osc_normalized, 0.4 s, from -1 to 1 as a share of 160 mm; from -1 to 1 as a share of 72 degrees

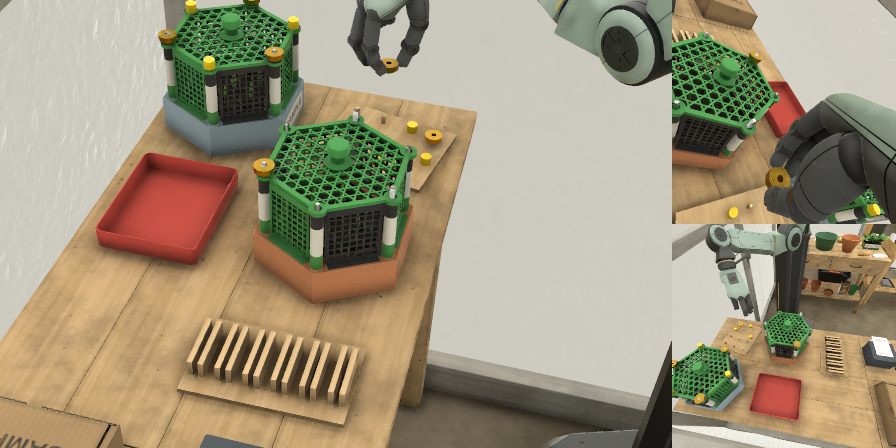R 192 -567 221, 0 -1 -100, 97 -26 0, 21, tips 20 34 149, 30 74 149, 8 74 150, -13 50 68. Camera 1018 432 1038, -44 -60 -67, -82 57 3

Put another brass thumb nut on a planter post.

[0.400, 0.177, 0.259, -0.003, 0.001, 0.328, 0.89, 0.000, 0.000, 0.000, 0.000, 0.000, 0.000, 0.000, 0.000, 0.000, 0.000, 0.012, -0.004]
